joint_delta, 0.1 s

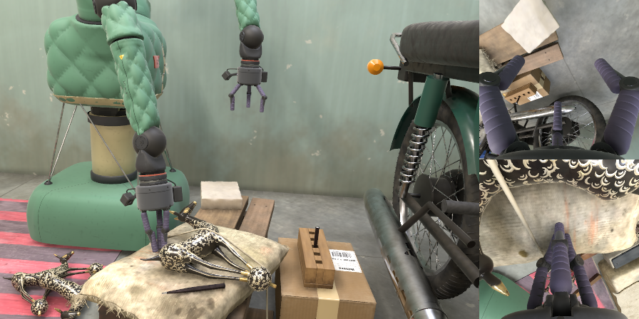R joints 62 65 56 20 -53 8 -17, 330 -590 247, 15 -22 -96, 7 -97 23, 15. L joints -16 65 17 84 -46 27 59, 493 -33 492, 0 0 -100, 0 100 0, 102. Torso joints 22. Camera 549 -1417 706, -5 96 -27, 100 7 5

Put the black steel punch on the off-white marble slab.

R484497566462487505530499 L499500500500501501500500
